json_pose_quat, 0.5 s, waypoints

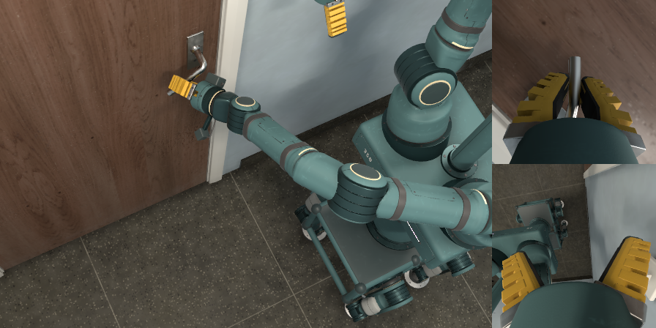R 258 -359 1240, 0 0 -100, 0 -100 0, 87. L 533 -446 975, 40 -84 -38, 62 -6 78, 13. Camera 840 235 2393, -23 -29 -93, -89 45 8
{"right": {"position": [0.258, -0.359, 1.240], "rotation": [0.000, 1.000, 0.000, 0.000], "gripper": 0.087}, "left": {"position": [0.533, -0.446, 0.975], "rotation": [0.555, 0.729, 0.400, -0.033], "gripper": 0.013}}

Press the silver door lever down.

{"left": {"position": [0.574, -0.309, 1.010], "rotation": [0.653, 0.736, 0.159, 0.087], "gripper": 0.005}}
